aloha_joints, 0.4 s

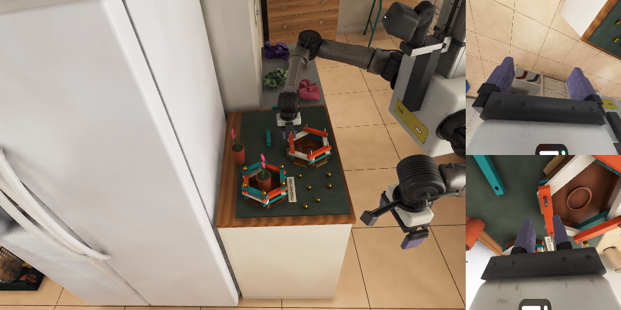R joints 107 33 -111 101 -78 76 -15, 527 -142 124, 0 0 -100, -98 20 0, 33. L joints -12 122 23 96 122 -94 17, 429 475 347, 0 0 -100, 0 -100 0, 94. Torso joints 527. Base. Camera 778 807 1036, 1 -70 -71, -98 15 -15
[-0.216, 2.121, 0.404, 1.683, 2.123, -1.642, 0.305, 1.00, 1.861, 0.576, -1.937, 1.762, -1.369, 1.328, -0.256, 0.35, 0.527, 0.000, 0.000, 0.000]

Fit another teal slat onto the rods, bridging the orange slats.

[-0.216, 2.121, 0.403, 1.684, 2.121, -1.642, 0.306, 1.00, 1.812, 0.657, -1.952, 1.573, -1.379, 1.342, -0.507, 0.35, 0.528, 0.000, 0.000, 0.000]
